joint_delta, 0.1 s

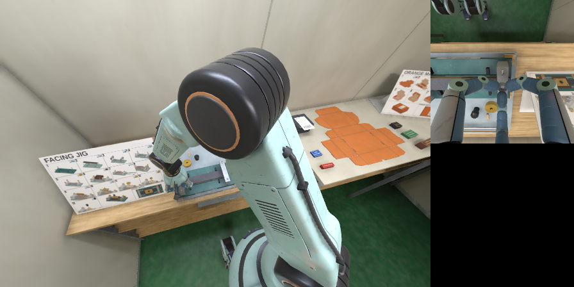R joints -40 28 116 -9 31 -12, 327 286 99, 1 0 -100, 50 87 1, 13, tips 0 -14 132, 13 7 132, -13 7 133. Torso joints 290. Base. Camera 44 192 734, 59 -15 -79, -24 -97 0

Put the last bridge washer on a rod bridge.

R490495516500491511487t500504497i494497496m506497496 B500500500
